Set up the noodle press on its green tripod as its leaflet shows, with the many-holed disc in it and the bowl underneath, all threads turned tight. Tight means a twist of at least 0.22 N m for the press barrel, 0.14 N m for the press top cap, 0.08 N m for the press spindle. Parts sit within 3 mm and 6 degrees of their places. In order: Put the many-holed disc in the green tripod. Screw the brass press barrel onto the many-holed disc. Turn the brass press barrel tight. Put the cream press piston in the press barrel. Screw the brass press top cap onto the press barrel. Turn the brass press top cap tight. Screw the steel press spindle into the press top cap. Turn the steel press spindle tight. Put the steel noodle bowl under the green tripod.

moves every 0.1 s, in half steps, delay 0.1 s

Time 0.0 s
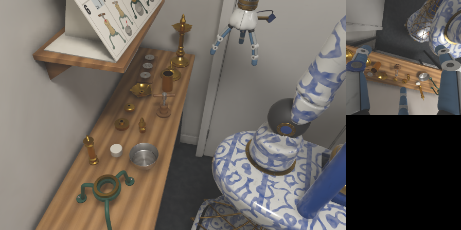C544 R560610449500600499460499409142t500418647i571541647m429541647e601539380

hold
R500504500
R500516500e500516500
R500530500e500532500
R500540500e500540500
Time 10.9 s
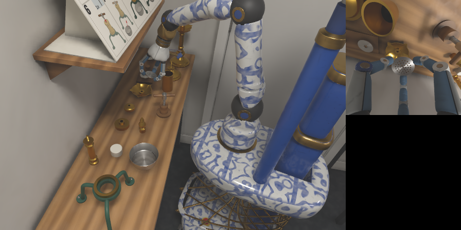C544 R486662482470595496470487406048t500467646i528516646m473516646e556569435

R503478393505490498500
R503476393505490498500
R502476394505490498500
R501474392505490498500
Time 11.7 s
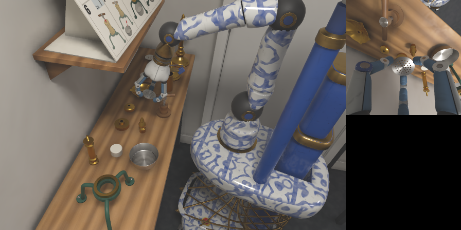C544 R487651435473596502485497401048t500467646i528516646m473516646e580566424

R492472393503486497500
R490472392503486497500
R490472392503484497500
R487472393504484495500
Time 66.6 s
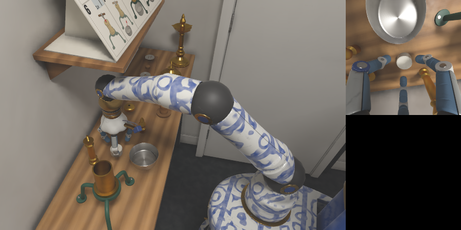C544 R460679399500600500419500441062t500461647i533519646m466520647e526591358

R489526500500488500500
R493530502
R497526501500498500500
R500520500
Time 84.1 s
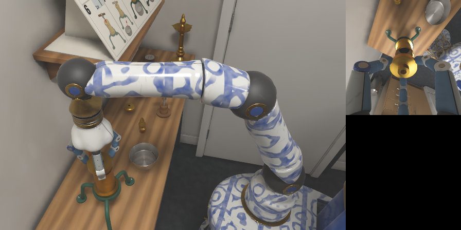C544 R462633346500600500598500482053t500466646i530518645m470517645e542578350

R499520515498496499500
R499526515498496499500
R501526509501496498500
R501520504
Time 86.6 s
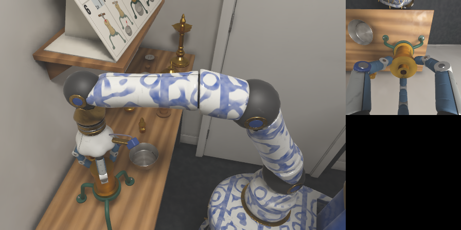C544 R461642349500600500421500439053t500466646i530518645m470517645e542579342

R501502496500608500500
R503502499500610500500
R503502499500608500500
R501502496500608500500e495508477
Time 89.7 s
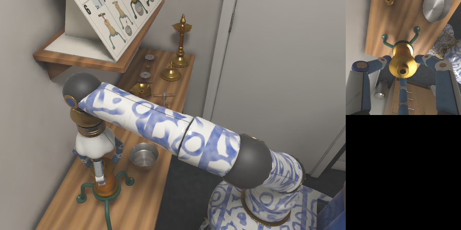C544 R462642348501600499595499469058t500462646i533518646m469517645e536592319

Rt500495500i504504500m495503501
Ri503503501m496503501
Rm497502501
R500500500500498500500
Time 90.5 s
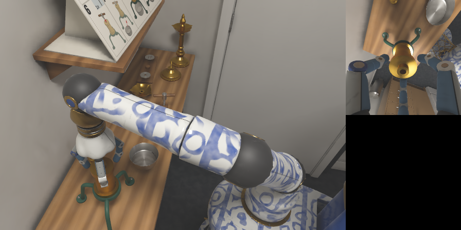C544 R462643348501600500599499489070t500457646i537522647m463521646e537590321

R500498500498394499500
R497498501500392500500
R500500500500392500500e508486518
R500500500498392499500
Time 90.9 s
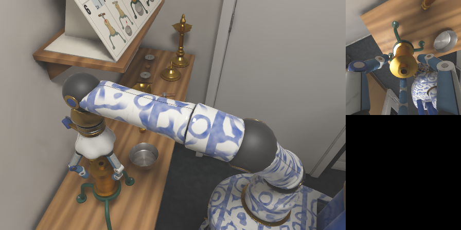C544 R462642348501600500584499555070t500457646i537522647m463521646e538587325

R500500500498392499500
R500498500499394502500
R500498500499392502500
R502498501498392499500e502492518
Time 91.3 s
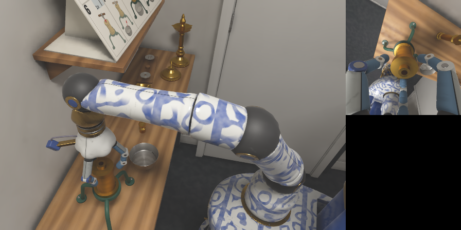C544 R462643348501600500517500599070t500457646i537522647m463521646e540584330

R499500502498392499500
R500500500500392500500
R500500500500394500500
R500498500500392500500
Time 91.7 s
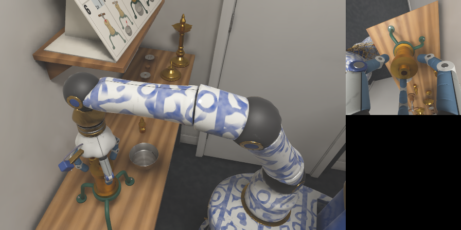C544 R462642348501600499440501580070t500457646i537522647m463521646e541582334

R499498502500392500500
R499500502500392500500
R500500500500392500500e500498513
R500500500501392498500
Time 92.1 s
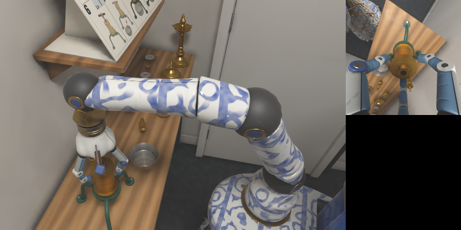C544 R462642348500600500401500510070t500457646i537522647m463521646e542580339

R500500500501392498500
R500500500498392499500
R502498501498394499500
R502498501500392500500
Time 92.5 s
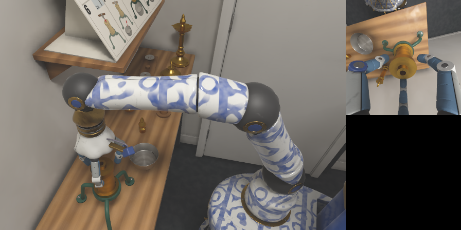C544 R462642348501600499432500427070t500457646i537522647m463521646e542579343

R500500500500392500500
R500500500500392500500e499498508
R500500500500390500500
R500500500500392500500
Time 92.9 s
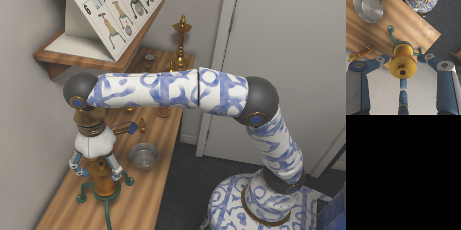C544 R462642348501600500507500400070t500457646i537522647m463521646e543579346

R499498502500392500500
R500498500500392500500
R500500500500392500500
R500500500500396500500
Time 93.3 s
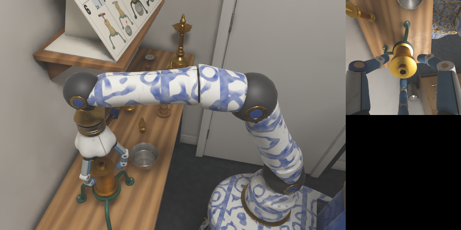C544 R462642348501600500571499430070t500457646i537522647m463521646e543578349

R500500500500422500500
R500500500500450500500e500500500
R500500500500476500500
hold
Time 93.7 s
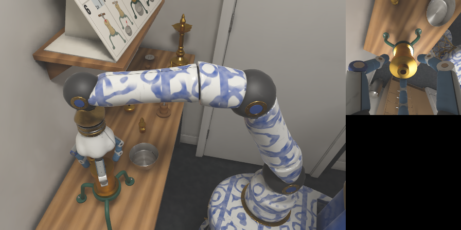C544 R462642348501600500599499483070t500457646i537522647m463521646e542578351

hold
Rt500502501i498498500m502499500
Rt500508500i496497500m504498500
Rt500506500i496497500
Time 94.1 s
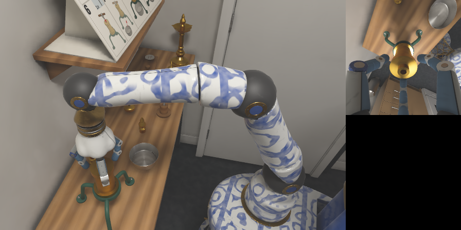C544 R462642348501600500599499486066t500459647i536520647m464520647e542578350

Rt500505500i495497500m504498500
Rt500501500i495498500m504498500
Rt500499500i496498500m504498500
Rt500508498i490495497m509495497
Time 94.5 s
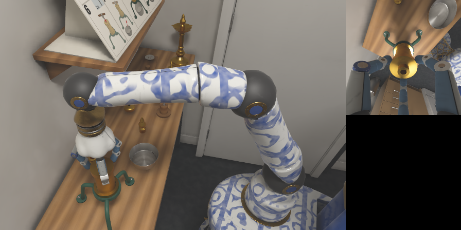C544 R462642348501600500599499485058t500463647i532518647m468518647e542578350

Rt500517495i481489492m518489493
R500500500500502500500t500523492i472484487m526485488
R500500500500516500500
R500500500500536500500
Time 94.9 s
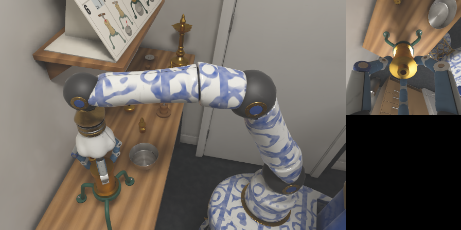C544 R462643348501600500598499480053t500465646i530517646m471518646e542578350

R502500501500566500500
R503500499500594500500
R501498498500606500500
R501498498500608500500
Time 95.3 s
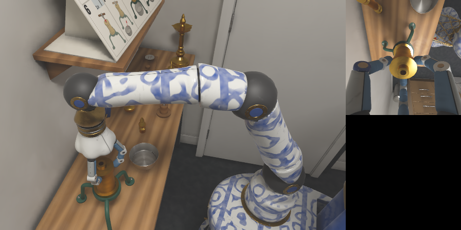C544 R462643348501600500574499433053t500465646i530517646m471517646e543578349

R503500499500608500500e500502481
R503498499500608500500
R501498498500606500500
R500498500500608500500
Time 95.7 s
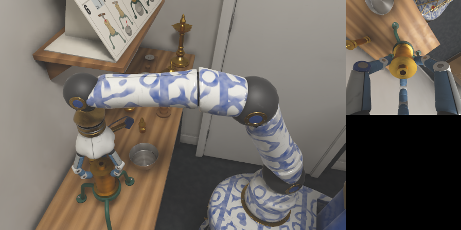C544 R461643348501600500502500400053t500465646i529517646m470517646e542579346

R503498499500608500500
R503498499500608500500
R503498499500606500500e499504480
R503498499500608500500i475485489
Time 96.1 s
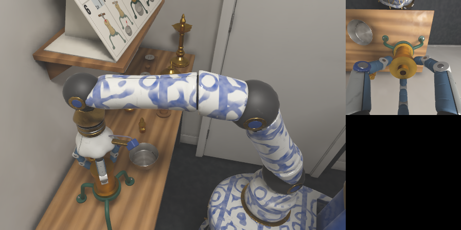C544 R461643348501600500422500438053t500465646i529517646m470517646e542580342

R503498499500608500500
R503498499500608500500
R503498499500610500500
R503498499500608500500
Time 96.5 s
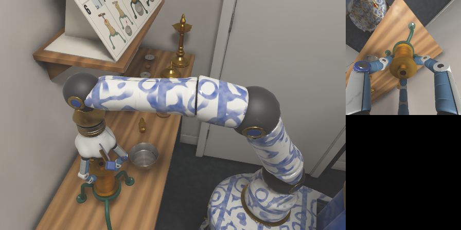C544 R461643348501600499400501505053t500465646i529518646m470517646e542580339

R503498499500606500500t500520494i476485489m525486490e496506475
R503498499500606500500
R503498497502610501500
R503498499500608500500t500517494i477486490m523486490
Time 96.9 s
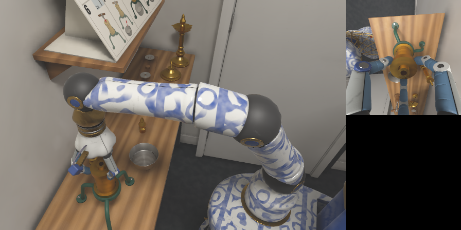C544 R461643348500600499435501576053t500466646i529518646m470519646e541581335

R501498498500608500500t500516495i478486491m521486491
R501498498501608498500t500515495i479487491m519487492
R503498499500608500500t500514495i480488492e492514474
R503498499502606501500
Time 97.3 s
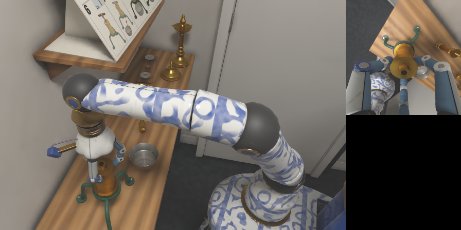C544 R461643348501600499522501598053t500466646i530518646m471519646e540584330

R503498499502608501500
R503498499500608500500t500515495i477487491m520486492
R503498499500608500500t500517495i476487490m521486491
R503498499501608498500
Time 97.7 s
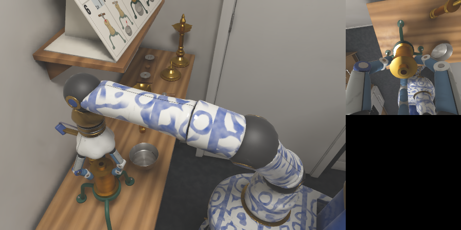C544 R461643349500600499586500551053t500465646i531517646m471518646e539587325

R503498499500608500500e488522474
R503498499502604501500i476489490m519487491
R503500497501578498500
R503500499501550498500t500517494i477490491m519488492
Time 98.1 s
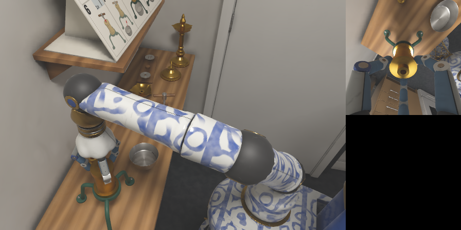C544 R461643348500600500598500480053t500464646i531517646m472517646e537591320

R503500499500524500500
hold
Rt500519494i476490491m520487492
Rt500521493i474489489m522487490
Rt500516495i480491493m517489493
Rt500505498i493497498m506496498
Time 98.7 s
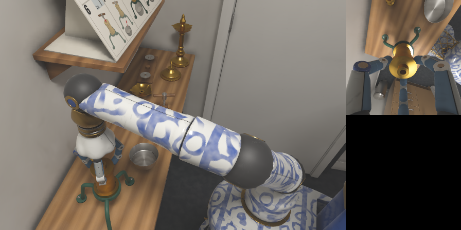C544 R461643348500600500595500470055t500463646i531517646m471517646e537592320

Rt500499500i501500500m499500500
Rt500499500i501501500m499501500
Rt500499500i501501500m499501500
Rt500499500i501502500m498502500
Rt500495500i505504500m494503500
Rt500495500m494503500
hold
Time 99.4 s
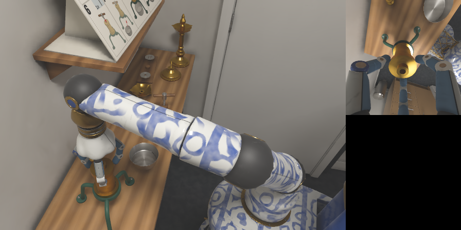C544 R462643348500600500595500470064t500459646i534519646m467519646e537592319

Rt500499500
R500500500500498500500t500501500
R500500500500484500500
R500498500500464500500
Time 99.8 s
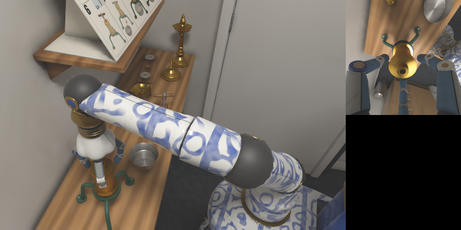C544 R462643348500600500597500475069t500457646i537521646m464521646e537591320

R500498500500434500500
R499500502500408500500m499501501
R499500502498394499500
R500498500498392499500e506486519
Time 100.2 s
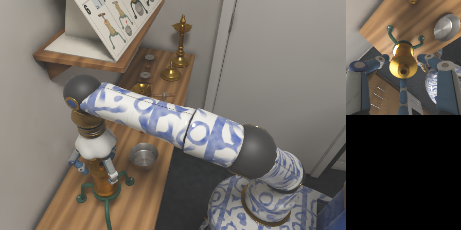C544 R462643348501600500596500527070t500457646i537521646m463521646e538589323

R500498500500392500500
R500500500500394500500
R501498503500394500500
R500498500500392500500
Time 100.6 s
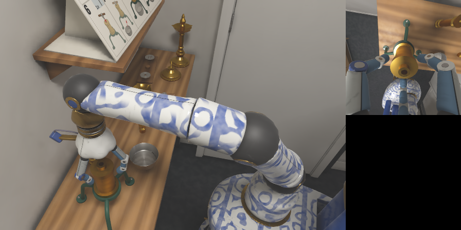C544 R462643348501600500546500589070t500457646i537521646m463522647e539585327

R500500500498392499500
R500500500498392499500
R500498500500392500500e503492516
R500498500500392500500
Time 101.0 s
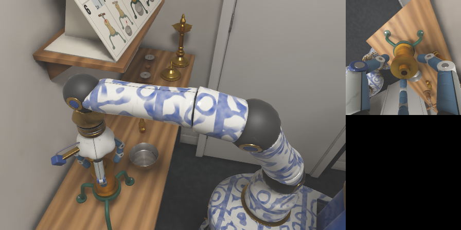C544 R462643348501600500456501590070t500457646i537521646m463522647e541582333

R500500500498394499500
R499500502498392499500
R500498500500392500500
R500498500500392500500
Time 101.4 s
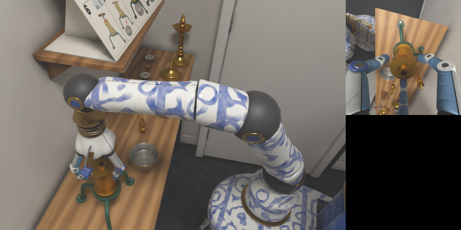C544 R462643348501600500408501539070t500457646i537521646m463522647e541581337

R502500501500392500500e502496511
R501500503500392500500
R500500500500392500500
R500498500500394500500
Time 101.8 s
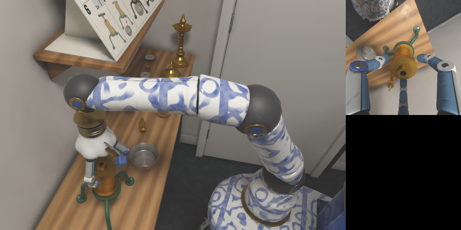C544 R462643348500600500409500459070t500457646i537521646m463522647e542580340

R500498500501392498500
R500500500501392498500
R500500500498392499500
R500500500498392499500e501498509
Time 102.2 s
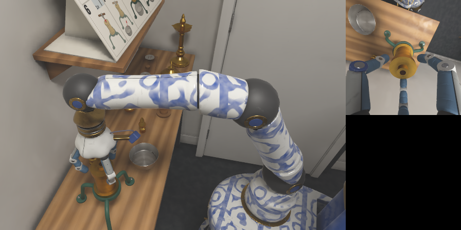C544 R462643348501600500478500402070t500457646i537521646m463522647e542579345

R500500500500392500500
R500500500500392500500
R499498502500392500500
R500498500500394500500
